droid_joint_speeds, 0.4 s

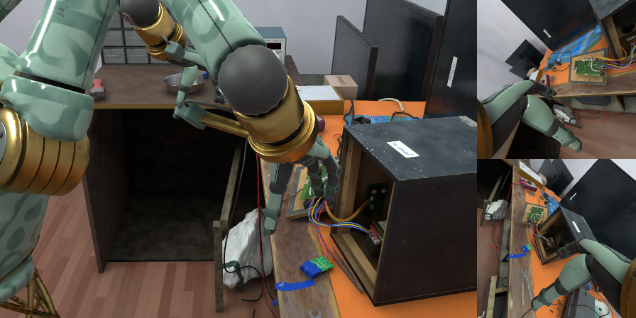R joints 152 -6 -72 130 -101 63 63, 287 -353 228, 0 0 -100, 100 0 0, 81, tips 13 -10 103, 18 89 104, 3 89 105. L joints 131 2 67 94 92 67 -89, 416 -37 233, 0 0 -100, -100 0 0, 81, tips 13 10 103, 18 -89 104, 3 -89 105. Torso joints 642. Camera -71 -603 517, 64 62 -47, 70 -72 0

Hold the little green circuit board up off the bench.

[-0.22, 0.26, 0.36, -0.46, -0.02, 0.10, -0.20, 0.37, 0.000, 0.045, 0.003, 0.000, -0.048, 0.003, 0.000, -0.046, 0.000, -0.06, -0.11, -0.15, 0.11, -0.46, -0.23, 1.00, 0.00, 0.000, 0.000, 0.000, 0.000, 0.000, 0.000, 0.000, 0.000, 0.000, 0.000]
